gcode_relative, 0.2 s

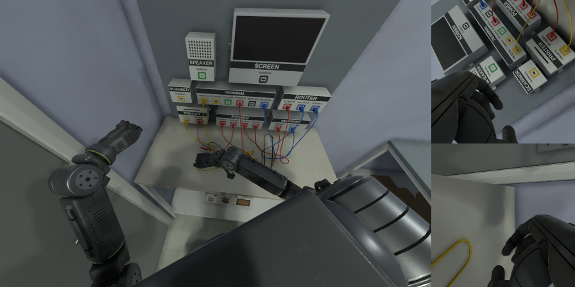R 465 -125 926, 63 -11 -77, 16 99 -1, 8, tips 15 25 91, 15 54 91, 5 36 62, -8 34 56, -18 33 50. L 539 97 1179, 98 5 -18, -5 100 0, 14, tips 14 -21 90, 14 -58 91, 5 -37 62, -8 -34 55, -18 -33 50. Base. Head -25 52. Camera 121 -32 1516, 56 -26 -79, -42 -91 0

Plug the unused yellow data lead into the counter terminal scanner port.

T1 G91 G1 X14.3 Y14.7 Z-23.9 A0.1 B-0.3 C3.7 S7.6
T2 G91 G1 X0.3 Y0.2 Z-0.1 A0.0 B0.0 C0.0 S14.3
